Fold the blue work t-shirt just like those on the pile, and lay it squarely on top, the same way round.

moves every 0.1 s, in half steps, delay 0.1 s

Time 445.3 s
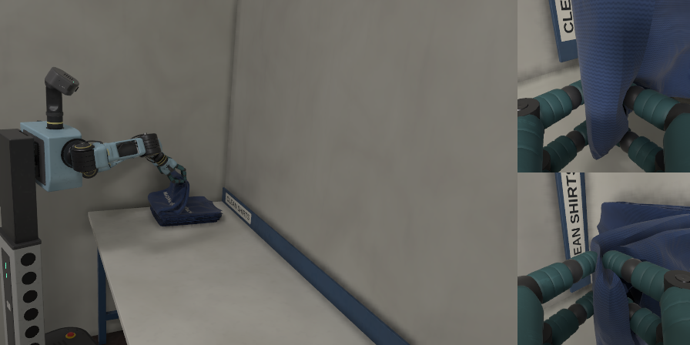C516 R419676808566569531438572471000t518491629i519507628m481509629r481492629e394614719 L397679854564569534436572475003t519508628i519489629m481490629r481507628e303665791

R523520508500500504500r500530480 L521520509499498503500
R523520508 L523520508499500503500
R523520508499500503500 L521520509499500503500
R523520510 L521520509500500504500
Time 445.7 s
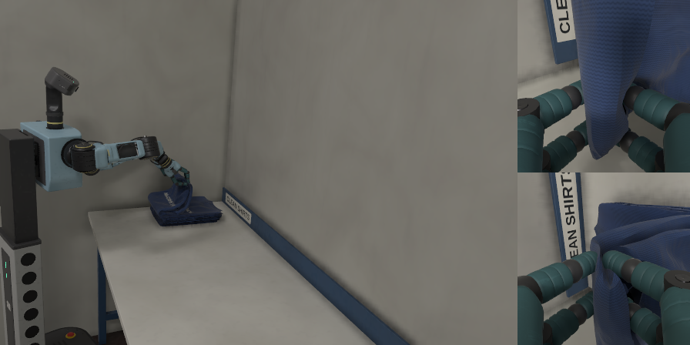C516 R423680810564571530436571470000t518491629i519507628m481509629r481492629e393617720 L400682856563570534435571474003t519508628i519489629m481490629r481507628e306661792

R521520509499500503500 L521518509
R515514505 L515512505499500503500
hold
R501502497
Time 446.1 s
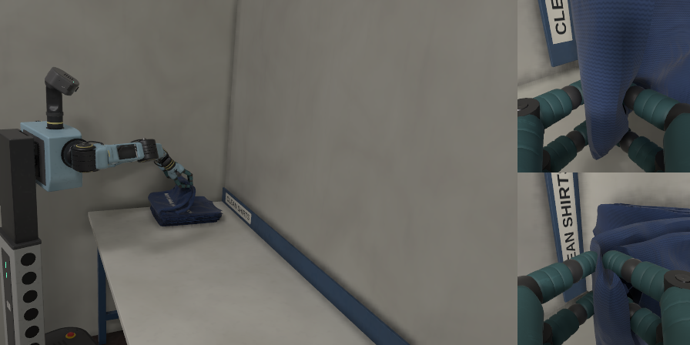C516 R427683812563572529435570470000t518491629i519507628m481509629r481492629e391621722 L404686857561571534434570473003t519508628i519489629m481490629r481507628e309656793

L497498497
hold
hold
hold
